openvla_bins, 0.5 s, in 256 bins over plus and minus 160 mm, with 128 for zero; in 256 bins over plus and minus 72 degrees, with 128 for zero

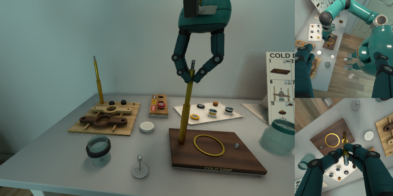R 105 -52 274, 0 91 41, -84 -22 49, 0, tips 0 -9 145, 12 8 146, -12 8 146. L -125 -367 16, 69 68 24, 9 25 -96, 126, tips 0 75 145, 12 -74 147, -12 -74 147. Base. Head -9 24. Camera 1053, 0 -91 -41

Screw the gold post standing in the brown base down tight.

126 129 128 128 222 171 0 128 128 128 128 128 128 128 128 128 128 128 128 128 128 128 255 128 128 128 128 128 128 128 128 128 128 128 128 128 128
